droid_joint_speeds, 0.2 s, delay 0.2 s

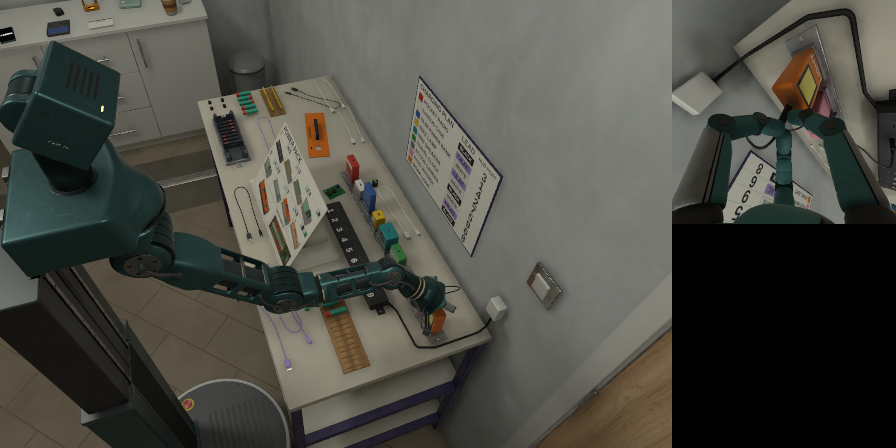R joints 4 36 54 -33 -41 -101, 726 -52 140, 51 17 -84, -52 84 -15, 3, tips 0 -8 136, 12 7 154, -7 4 136. Torso joints 814. Base. Camera 226 -608 1298, 22 60 -77, 95 -33 1

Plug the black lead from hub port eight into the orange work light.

[-0.01, 0.03, 0.03, 0.03, -0.07, -0.04, 1.00, 0.000, 0.000, 0.000, -0.018, -0.007, -0.014, 0.000, 0.000, 0.000, 0.001, 0.000, 0.000, 0.00]
